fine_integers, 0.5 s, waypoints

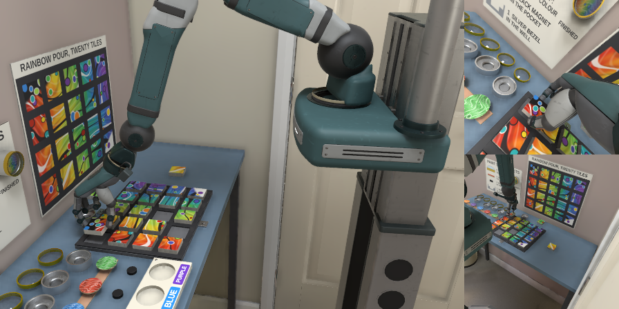R 599 129 51, -6 11 -99, 100 4 -6, 26, tips 15 18 124, 15 74 125, 7 44 63. Base. Camera 227 899 593, 7 -91 -41, -100 -9 2
59863,12937,5076,-20958,-21812,-528,2576,1529,1849,12433,1511,7430,12517,668,4420,6326,0,0,0

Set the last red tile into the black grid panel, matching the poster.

60155,13352,4492,-20927,-21834,-567,1110,1429,2849,12233,1620,6388,12342,668,4520,6226,22,0,-3
